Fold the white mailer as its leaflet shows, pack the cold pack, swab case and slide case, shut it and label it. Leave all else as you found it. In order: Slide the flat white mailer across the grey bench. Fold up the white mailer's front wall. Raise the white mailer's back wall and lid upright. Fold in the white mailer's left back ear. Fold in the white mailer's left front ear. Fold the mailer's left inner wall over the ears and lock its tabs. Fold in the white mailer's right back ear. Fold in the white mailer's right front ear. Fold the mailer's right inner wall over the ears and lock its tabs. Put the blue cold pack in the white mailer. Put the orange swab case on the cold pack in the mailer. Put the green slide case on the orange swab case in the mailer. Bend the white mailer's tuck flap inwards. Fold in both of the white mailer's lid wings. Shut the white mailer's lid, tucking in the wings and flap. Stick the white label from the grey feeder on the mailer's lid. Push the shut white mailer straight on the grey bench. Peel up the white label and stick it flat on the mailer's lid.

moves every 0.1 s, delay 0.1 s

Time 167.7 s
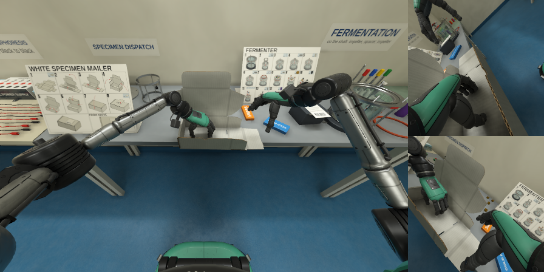C547 R553584347480598504466489594096t515488623i521605624m504606626r488607622l472604602e604581258 L498619354499600505400500492058t514489624i521417625m504416626r488415622l473416611e424565287 E500540

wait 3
Lm500499500
R500501502
R508504516497499501500
R519509535493498503500
R523517545489497504500
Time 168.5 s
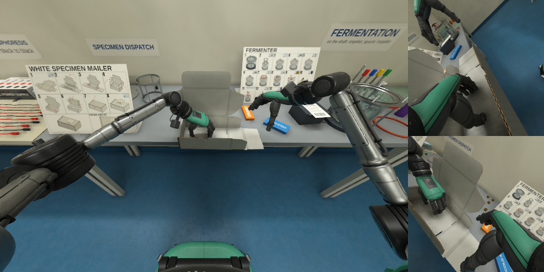C547 R556585352479598501465492593096t516488623i521605624m504606626r488607622l472604602e604581260 L497619354499600506400500492058t514489624i521416625m504416626r488415622l473416611e424565287 E500540

R521525544487496505500
R510534531487497505500
R496542516487499505500
R484538505488500503500
R477525500491500501500
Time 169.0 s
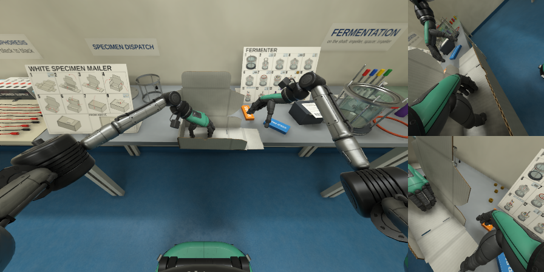C547 R560601366470592476461511591096t515488623i521605624m504606626r488607622l472604602e593575275 L497619354499600506400500492058t515489624i521416625m504416626r488415622l473416611e424565286 E500540

R477512495495500499500
R482505488496499498500
R488501482497498496500
R493499479497497494500
R491498479498497493500
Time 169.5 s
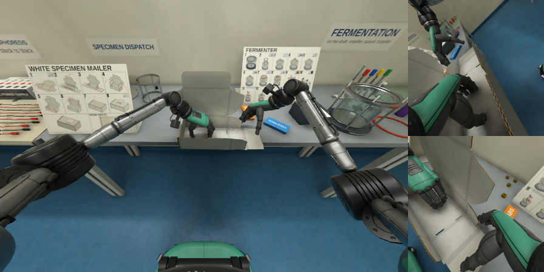C547 R551605359475591467460521589096t515488623i521606624m504606626r488607622l472604602e590578275 L497619354499600506400500492058t515489624i521416625m504416626r488415622l473416611e424565286 E500540

R487498480499497493500
R483498482500498492500
R480498485501499491500
R477497489501500490500
R475497493500502489500i501498500
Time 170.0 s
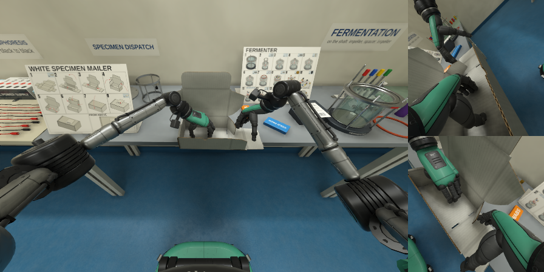C547 R543604349490594468461526588096t515487623i520607624m504606626r488607622l472604602e592580272 L497619354499600506400500492058t515489624i521416625m504416626r488415622l473416611e424565287 E500540

R475497497499505490500
R475498500499507491500i502500500
R476498502500508492500
R476498504500509493500
R478498506500509495500
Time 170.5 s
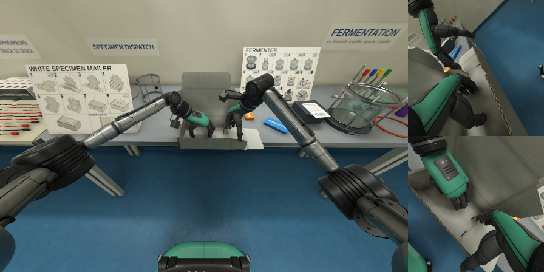C547 R531602347502595468477532592096t515487623i521605624m504606626r488607622l472604602e585579277 L497619354499600506400500492058t515489624i521416625m504416626r488415622l473416611e424565287 E500540

R480498508500509496500
R483499511501509497500
R486500513502509499500i500501499
R490501512502508500500
R493501510502506500500i499501500m501502499
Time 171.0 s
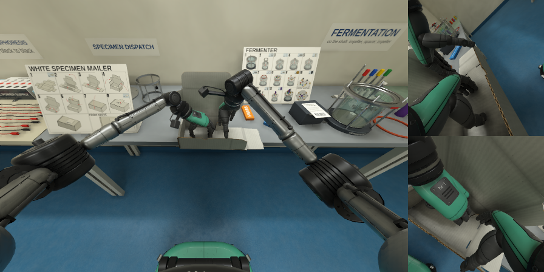C547 R521601352502595469495531595096t515487623i522605624m504605626r488607622l472604602e575577283 L497619354499600506400500492058t515489624i521416625m504416626r488415622l473416611e424565287 E500540

R500499503501501501500
R509496493500496502500m501503499
R517494485500492502500
R521492481500490503500m500502499
R524490479501491504500m499500500
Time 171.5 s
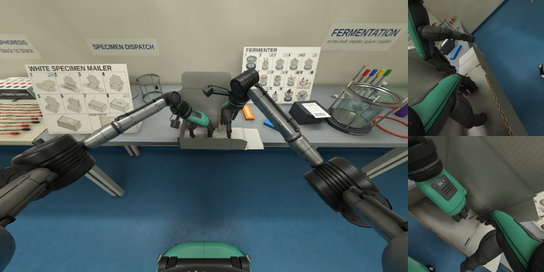C547 R525599348501596471490529595096t515487623i521606624m505607625r488607622l472604602e578578281 L497619354499600506400500492058t515489624i521416625m504416626r488415622l473416611e424565287 E500540

R527488478504492504500
R528489474505494506500
R527491468503496509500m500499500
R524494461501499512500
R521497455499501514500
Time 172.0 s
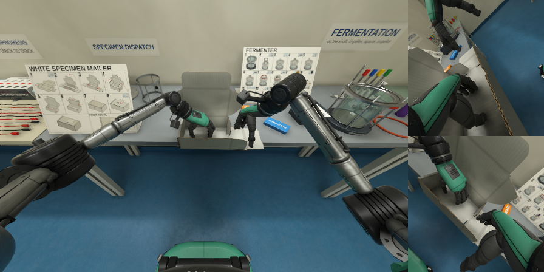C547 R538593335494597477477521595096t515487623i521606624m504607625r488607622l472604602e596582267 L497619354499600506400500492058t515489624i521416625m504416626r488415622l473416611e424565287 E500540

R518503455498503515500
R515509459498504514500
R510519470500504511500
R505528484501505508500
R501531496502505505500
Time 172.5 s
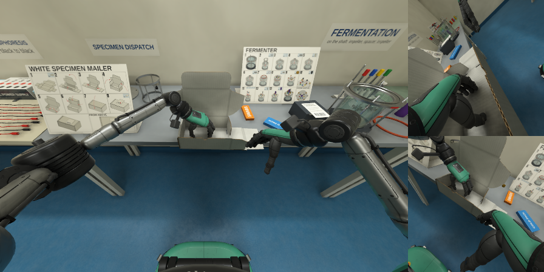C547 R546598312468592480478513597096t515487623i521606624m504606625r488607622l472604602e609587237 L497619354499600506400500492058t514489624i521416625m504416626r488415622l473416611e424565287 E500540

R500530503502505503500
R500521513502504502500
R501511523502503500500
R500504528502502497500
R498502529502502496500
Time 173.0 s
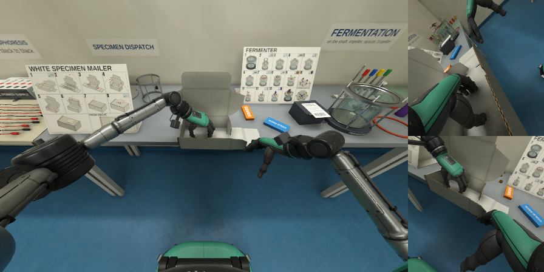C547 R547608318463592486484509598096t515487623i521606624m504606625r488607622l472604602e606590229 L497619354499600506400500492058t514489624i521416625m504416626r488415622l473416611e424565287 E500540

R495500527502502495500
R492498525502502493500
R488497522502502491500
R483496519501502489500
R479495515501503488500i501503499
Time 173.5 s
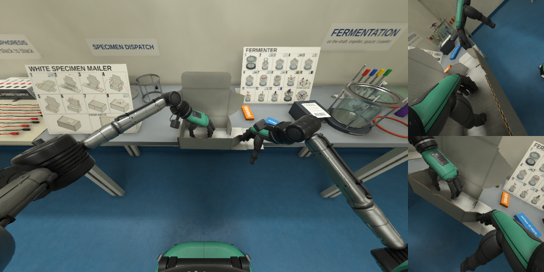C547 R544608329473596490488507599096t515487623i521604625m504606625r488607622l472604602e602591243 L497619354499600506400500492058t515489624i521416625m504416626r488415622l473416611e424565287 E500540

R477494511501503487500
R476494506500502488500i501504498
R476495503499502490500i501503499
R476496500499502492500
R478497498498502494500
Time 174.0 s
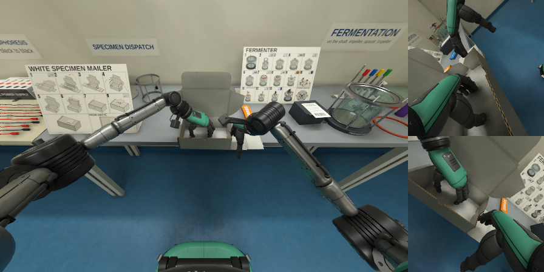C547 R532605334494599491495509600096t515487623i520605624m504606625r488607622l472604602e591591259 L497619354499600506400500492058t515489624i521416625m504416626r488415622l473416611e424565286 E500540

R480498496497502496500
R482499494497503498500i502500500
R484500494498503499500
R487500495498502500500
R492500497498501500500i501498500
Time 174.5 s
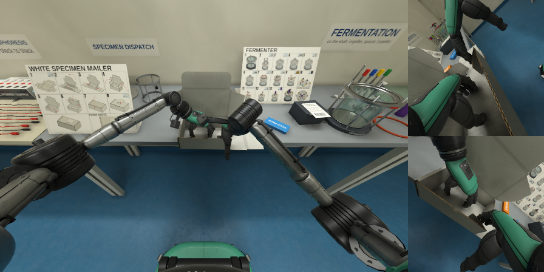C547 R522603330500599488502512599096t515487623i522608623m504606625r488607622l472604602e582592265 L497619354499600506400500492058t515489624i521416625m504416626r488415622l473416611e424565287 E500540

Ri500498501
R499501501i500498501
hold
Ri499497501
Ri499497501
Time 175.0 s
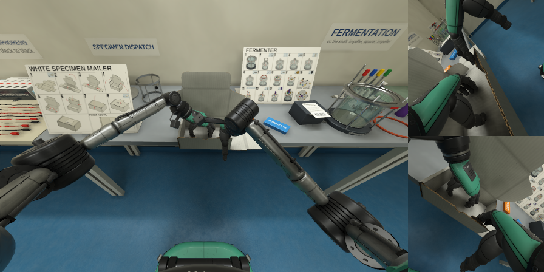C547 R520603329500599486503514599096t515487623i522607624m504606625r488607622l472604602e580592266 L497619354499600506400500492058t515489624i521416625m504416626r488415622l473416611e424565286 E500540

hold
R500502503
R500503503
hold
hold
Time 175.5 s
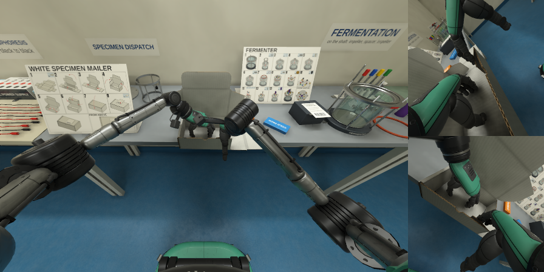C547 R520604330500599486503514599096t515487623i521605624m504606625r488607622l472604602e580592266 L497619354499600506400500492058t515489624i521416625m504416626r488415622l473416611e424565287 E500540

hold
hold
Ri500499500
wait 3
Ri500498500
Ri500497500
Ri500496501
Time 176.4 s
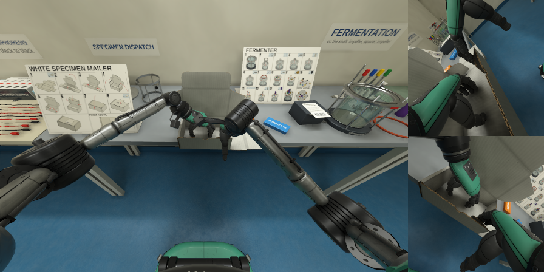C547 R520604330500599486503514599096t515487623i521604624m504606625r488607622l472604602e580592266 L497619354499600506400500492058t515489624i521416625m504416626r488415622l473416611e424565287 E500540

Ri500493502
Ri500492503
Ri499492502
hold
Ri500498500
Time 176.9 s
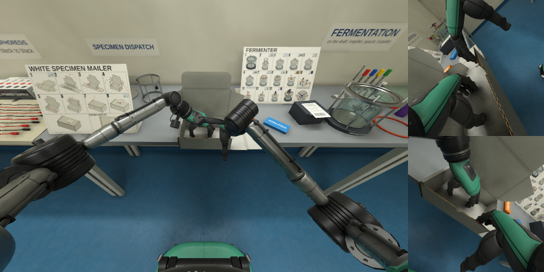C547 R520604330500599486503514599096t515487623i521596626m504606625r488607622l472604602e580592266 L497619354499600506400500492058t515489624i521416625m504416626r488415622l473416611e424565287 E500540

Ri500499500
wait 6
Ri500498500
Ri500498500
Ri500498501
Ri500497501
hold
hold
Ri500497501
Ri500498500
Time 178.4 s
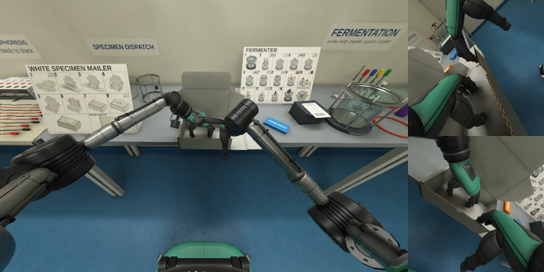C547 R520604330500599486503514599096t516487623i521595627m504606625r488607622l472604602e580592266 L497619354499600506400500492058t515489624i521416625m504416626r488415622l473416611e424565286 E500540

hold
Ri500499500
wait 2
R503496509499498500500i499499500
R508492517498495500500
R514488521497492500500
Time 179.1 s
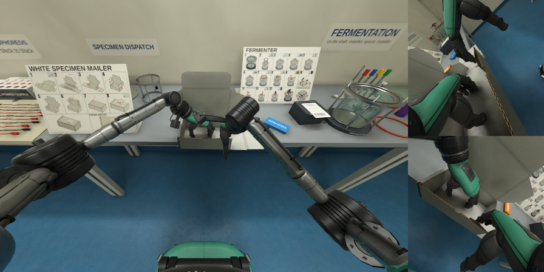C547 R521603331500599486501514599096t516487623i521595627m504606625r488607622l472604602e580591267 L497619354499600506400500492058t514489624i521416625m504416626r488415622l473416611e424565287 E500540

R519486521498489500500
R526483518500488501500i501508498
R532485512504488501500i501510498
R533497499510492502500i501509498
R530510486515497503500
